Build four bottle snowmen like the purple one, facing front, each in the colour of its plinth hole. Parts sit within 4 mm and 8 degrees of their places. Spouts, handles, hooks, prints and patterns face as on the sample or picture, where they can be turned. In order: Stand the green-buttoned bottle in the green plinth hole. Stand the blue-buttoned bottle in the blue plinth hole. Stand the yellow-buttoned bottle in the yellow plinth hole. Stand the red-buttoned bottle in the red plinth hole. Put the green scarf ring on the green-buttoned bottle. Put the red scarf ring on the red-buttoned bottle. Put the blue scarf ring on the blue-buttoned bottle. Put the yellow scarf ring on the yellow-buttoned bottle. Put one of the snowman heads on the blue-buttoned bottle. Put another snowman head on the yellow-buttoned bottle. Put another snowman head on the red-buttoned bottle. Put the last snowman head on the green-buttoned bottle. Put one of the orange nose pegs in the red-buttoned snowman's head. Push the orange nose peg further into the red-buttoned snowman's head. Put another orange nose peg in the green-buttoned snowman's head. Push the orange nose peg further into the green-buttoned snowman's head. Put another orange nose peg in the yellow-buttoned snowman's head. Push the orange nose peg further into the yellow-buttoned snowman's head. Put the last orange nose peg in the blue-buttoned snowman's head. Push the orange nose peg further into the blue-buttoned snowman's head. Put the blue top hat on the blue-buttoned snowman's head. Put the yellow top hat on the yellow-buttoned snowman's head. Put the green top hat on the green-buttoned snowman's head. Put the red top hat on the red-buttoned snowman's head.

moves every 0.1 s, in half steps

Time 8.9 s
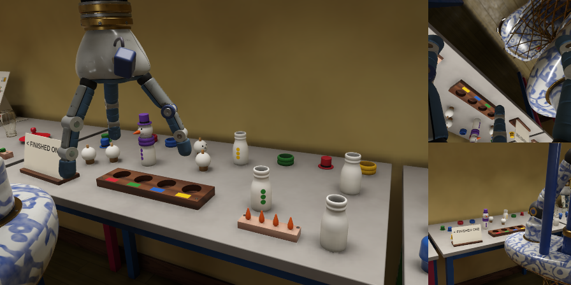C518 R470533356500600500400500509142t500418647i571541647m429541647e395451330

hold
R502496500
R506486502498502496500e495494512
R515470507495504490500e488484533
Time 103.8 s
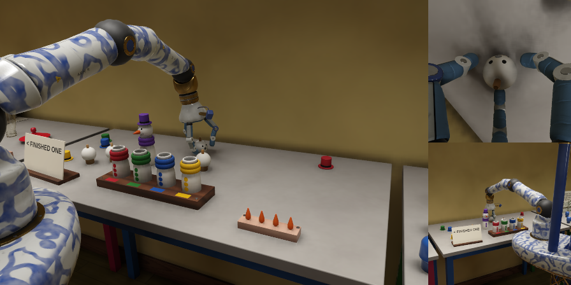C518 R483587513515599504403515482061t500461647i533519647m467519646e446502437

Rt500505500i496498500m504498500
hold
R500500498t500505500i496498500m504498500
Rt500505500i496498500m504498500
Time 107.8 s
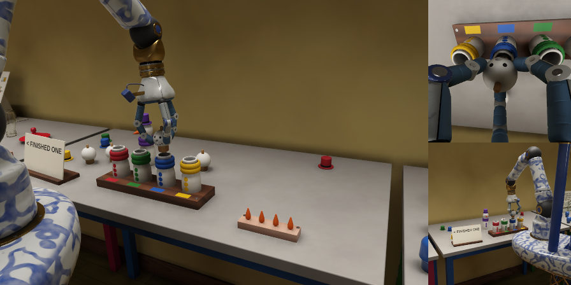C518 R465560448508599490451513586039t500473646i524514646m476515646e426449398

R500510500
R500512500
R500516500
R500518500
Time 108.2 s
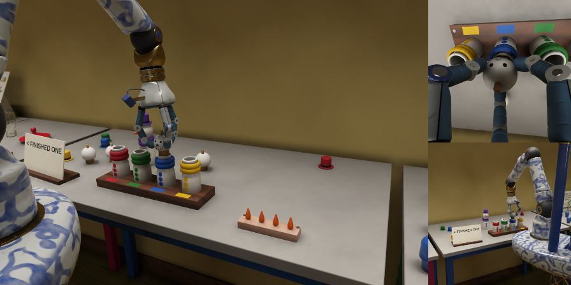C518 R465563448508599490451513586039t500473646i524514646m476515646e427450399

R500518500
R500516498
R500514500
R500508500
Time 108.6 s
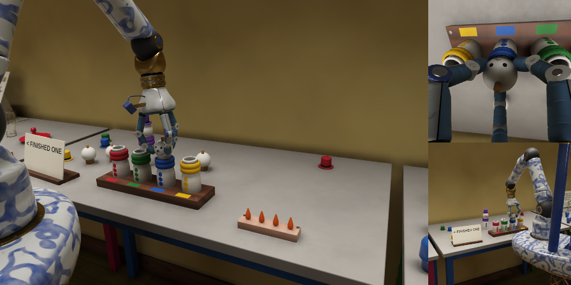C518 R465566448508599490451513586039t500473646i524514646m476515646e428451401

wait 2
R500500500t500515494i481488491m519488491
Rt500505499i493496498m507496498
Rt500499500i501500500m500501500
Rt500499500i501501500m499501500
Rt500499500i501501500m499501500
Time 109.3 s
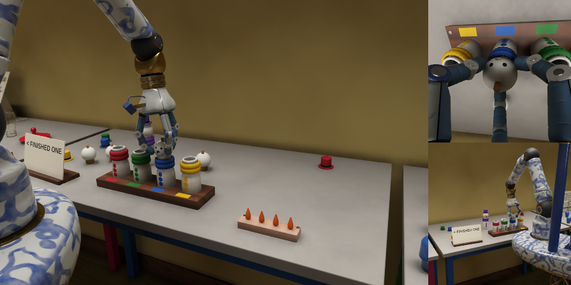C518 R465566448508599490451512586044t500471646i526515646m474516646e428451401

R500496500t500498500i501501500m499501500
R500476502t500494500i505502500m495502500
R505456508500504500500t500491500i507504500m492504500
R518454527504524498500m494503500
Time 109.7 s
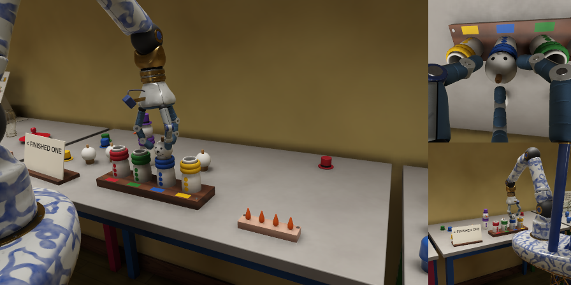C518 R465561449508599490452512587054t500465646i530517646m470518646e427450399

R529462546506546498500
R531480550506560498500t500498500
R529496546508568495500
R527504540510570495500
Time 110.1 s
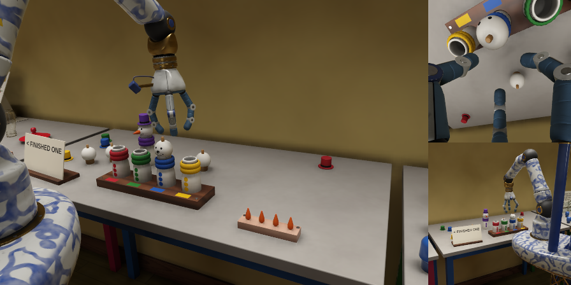C518 R472556459506599491493509599062t500461646i533519646m466520646e429454405

R525508536510570497500
R524510534508572497500
R522510535508572497500
R522510535508572497500
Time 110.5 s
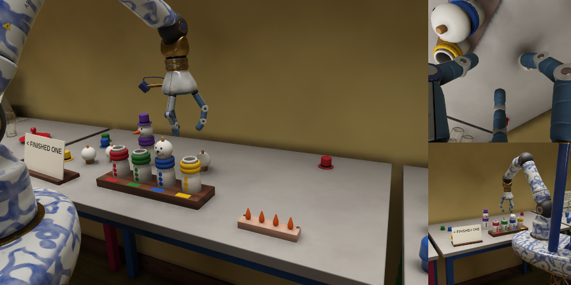C518 R477558467504600494546503589062t500461646i534519646m466520646e431459412

R522512533506572498500
R522516533506570500500
R520518533508570499500
R522522533506570500500
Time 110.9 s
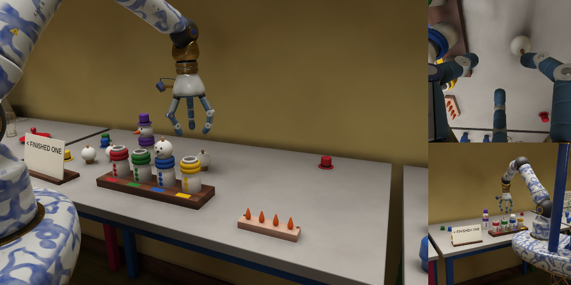C518 R482562474502600497585500552062t500461646i534519646m466520646e432465420

R522528535506570500500
R520536533506564500500
R518540525504552502500
R511540517502532502500
